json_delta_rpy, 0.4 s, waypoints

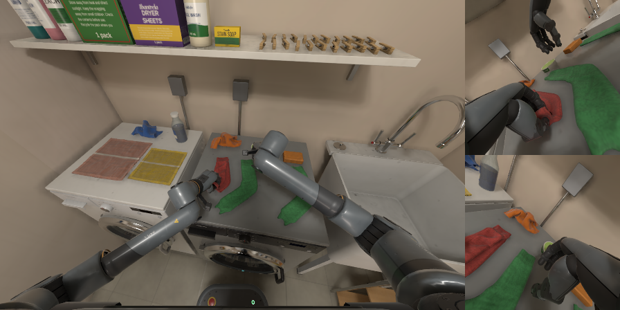R 599 -109 958, 0 1 -100, 100 2 0, 37, tips 16 20 123, 26 74 125, 6 74 125, -15 74 121. L 523 81 870, 26 -13 -96, -86 43 -29, 6, tips 19 -41 120, 25 -62 124, 6 -64 124, -14 -62 121. Base. Head 0 46. Camera 130 0 1477, 70 0 -72, 0 -100 0

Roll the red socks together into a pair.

{"right": {"position": {"x": 0.4, "y": 0.1, "z": -0.3}, "thumb": {"thumb_x": 0.1, "thumb_y": 0.4, "thumb_z": 0.0}, "index": {"index_x": -0.3, "index_y": -0.6, "index_z": 0.0}, "middle": {"middle_x": 0.0, "middle_y": -0.6, "middle_z": 0.0}, "ring": {"ring_x": 0.3, "ring_y": -0.5, "ring_z": 0.0}}, "left": {"position": {"x": 4.4, "y": -1.7, "z": -1.6}, "rotation": {"roll": -2.1, "pitch": -3.6, "yaw": 0.0}, "grip": 0.00, "thumb": {"thumb_x": 2.2, "thumb_y": -22.5, "thumb_z": -10.1}, "index": {"index_x": -1.0, "index_y": 16.7, "index_z": -5.7}, "middle": {"middle_x": 0.0, "middle_y": 9.1, "middle_z": -2.5}, "ring": {"ring_x": 0.1, "ring_y": 3.0, "ring_z": 0.3}}}
